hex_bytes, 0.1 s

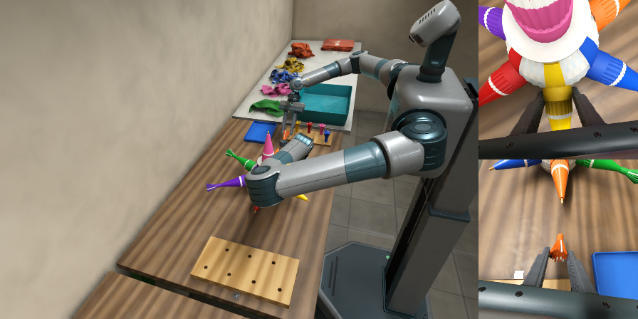R 215 842 1384, -22 85 -47, -89 3 46, 36. L 151 864 964, -19 97 18, 71 1 71, 56. Base. Camera 930, -3 59 81, 100 5 0

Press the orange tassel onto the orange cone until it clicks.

83488285888292E77CBC37FF8198008198087B99DA800800800
